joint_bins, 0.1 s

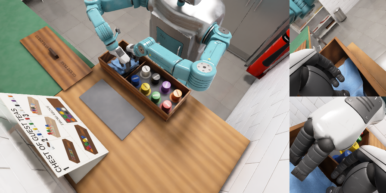R joints 94 42 -73 112 99 -68 -23, 462 -77 72, 0 -2 -100, 0 100 -2, 18, tips 15 31 124, 21 63 126, 4 64 125. L joints 118 18 -100 115 95 -42 7, 388 -76 78, 0 -1 -100, 0 100 -1, 18, tips 15 -30 124, 21 -63 125, 4 -63 125. Torso joints 176. Base. Camera 813 367 844, -34 -27 -90, -68 74 3

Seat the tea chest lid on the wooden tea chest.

133 128 132 127 133 123 131 50 128 127 128 128 128 128 128 128 128 134 131 134 130 133 123 131 52 128 129 128 128 128 128 128 128 128 128 128 128 128
